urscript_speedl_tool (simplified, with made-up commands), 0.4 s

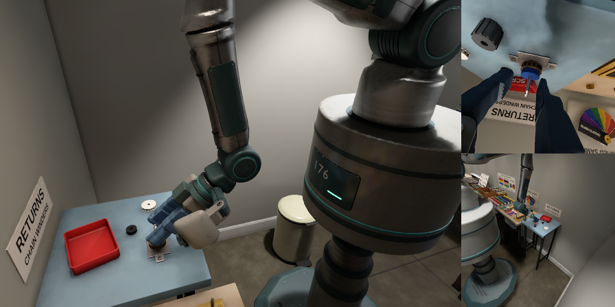R -149 446 421, -70 67 -24, 26 -7 -96, 45. Base. Camera 496, 2 49 87, 100 -3 0

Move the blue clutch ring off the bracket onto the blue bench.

speedl(in_tool([0.001, -0.003, 0.014, 0.00, 0.00, 0.00]), a=5)
rq_move(127)
set_base([0.000, 0.000, 0.000])
